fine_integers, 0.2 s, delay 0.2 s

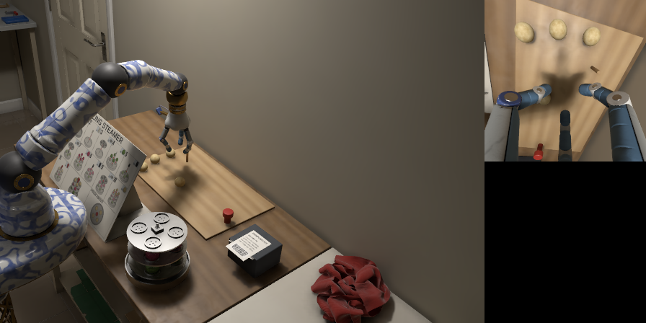R 629 106 982, 5 0 -100, 96 -28 4, 50, tips 0 -33 147, 29 16 146, -29 17 147. Base. Camera -189 -1107 1861, 58 62 -53, 76 -64 9
62865,10609,98244,24901,18730,638,5036,0,-3320,14666,2858,1634,14648,-2897,1665,14681,0,0,0

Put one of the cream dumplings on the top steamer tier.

65658,18986,95493,25323,18089,669,5017,0,-3377,14620,2817,1648,14625,-2900,1702,14694,5,-20,0
